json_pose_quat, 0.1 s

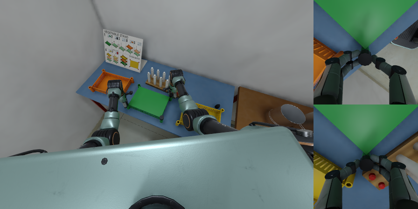R 562 -178 86, -1 0 -100, 95 32 0, 22, tips 0 -20 145, 12 18 145, -12 21 146. L 522 198 87, 0 0 -100, -97 -23 0, 22, tips 0 20 145, 12 -21 146, -12 -19 146. Base. Camera 117 -7 827, 45 -5 -89, -11 -99 0
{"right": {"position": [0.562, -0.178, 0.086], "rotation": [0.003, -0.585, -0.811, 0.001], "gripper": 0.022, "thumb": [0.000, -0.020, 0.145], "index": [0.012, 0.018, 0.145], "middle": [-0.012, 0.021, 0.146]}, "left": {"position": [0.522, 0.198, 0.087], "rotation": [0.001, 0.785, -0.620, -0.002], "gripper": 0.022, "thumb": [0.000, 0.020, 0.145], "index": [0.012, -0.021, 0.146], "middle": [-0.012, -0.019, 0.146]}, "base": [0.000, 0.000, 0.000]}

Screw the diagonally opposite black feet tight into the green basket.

{"right": {"position": [0.562, -0.177, 0.087], "rotation": [0.001, -0.752, -0.659, 0.004], "gripper": 0.008, "thumb": [0.000, -0.001, 0.137], "index": [0.012, 0.006, 0.141], "middle": [-0.012, 0.004, 0.140]}, "left": {"position": [0.522, 0.199, 0.087], "rotation": [0.000, 0.625, -0.781, -0.003], "gripper": 0.008, "thumb": [0.000, 0.001, 0.137], "index": [0.012, -0.004, 0.140], "middle": [-0.012, -0.005, 0.141]}}
